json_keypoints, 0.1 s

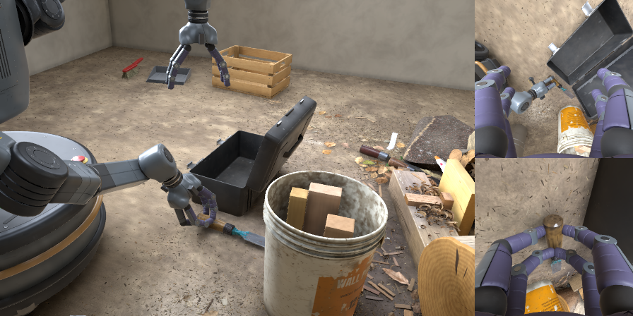R 501 326 37, 45 30 -84, 18 89 41, 25, tips 21 -22 175, 22 22 175, -22 7 170, -22 -7 170. L 404 496 424, 0 0 -100, 83 56 0, 151, tips 22 88 176, 22 -88 176, -22 -88 176, -22 88 176. Camera 871 -639 814, -24 85 -47, 95 30 4
{"right": {"points": [447.8, 290.5, 138.6, 497.3, 306.5, 28.2, 505.4, 346.4, 46.6], "thumb": [21.5, -21.7, 174.5], "index": [22.1, 22.2, 174.8], "middle": [-22.1, 6.9, 169.7], "ring": [-22.1, -6.8, 170.1]}, "left": {"points": [404.8, 495.7, 543.7, 475.6, 543.5, 423.6, 333.3, 448.2, 423.8], "thumb": [22.1, 87.6, 175.9], "index": [22.1, -87.7, 175.8], "middle": [-22.1, -87.7, 175.8], "ring": [-22.1, 87.7, 175.8]}}

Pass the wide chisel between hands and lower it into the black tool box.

{"right": {"points": [445.2, 290.8, 136.5, 495.4, 312.5, 28.5, 501.2, 341.1, 41.6], "thumb": [21.5, -22.6, 174.5], "index": [22.1, 23.2, 174.9], "middle": [-22.1, 7.9, 169.7], "ring": [-22.1, -7.8, 170.1]}, "left": {"points": [404.9, 495.8, 543.4, 475.7, 543.6, 423.3, 333.4, 448.3, 423.6]}}
